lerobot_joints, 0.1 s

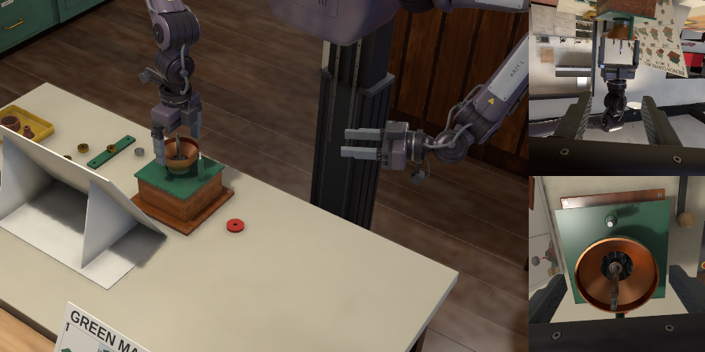R joints 101 21 -119 97 -64 8 68, 467 -77 159, -1 0 -100, -99 -12 1, 110. L joints 49 107 -119 125 25 50 44, 281 243 228, 48 -87 -12, 88 48 0, 53. Torso joints 815. Base. Camera 1402 938 1200, -60 -49 -63, -65 76 3
{"right_j1.pos": 101.4, "right_j2.pos": 20.8, "right_j3.pos": -118.7, "right_j4.pos": 96.7, "right_j5.pos": -64.3, "right_j6.pos": 7.9, "right_j7.pos": 68.0, "right_grip.pos": 100, "left_j1.pos": 49.2, "left_j2.pos": 106.7, "left_j3.pos": -118.5, "left_j4.pos": 124.6, "left_j5.pos": 25.2, "left_j6.pos": 50.0, "left_j7.pos": 44.3, "left_grip.pos": 48, "t1.pos": 815.0, "forward.pos": 0.0, "left.pos": 0.0, "turn_left.pos": 0.0}

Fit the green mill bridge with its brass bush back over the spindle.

{"right_j1.pos": 106.3, "right_j2.pos": 25.4, "right_j3.pos": -118.9, "right_j4.pos": 101.1, "right_j5.pos": -66.2, "right_j6.pos": 10.1, "right_j7.pos": 58.7, "right_grip.pos": 64, "left_j1.pos": 49.1, "left_j2.pos": 106.8, "left_j3.pos": -118.5, "left_j4.pos": 124.7, "left_j5.pos": 25.2, "left_j6.pos": 49.9, "left_j7.pos": 44.1, "left_grip.pos": 48, "t1.pos": 815.1, "forward.pos": 0.0, "left.pos": 0.0, "turn_left.pos": 0.0}
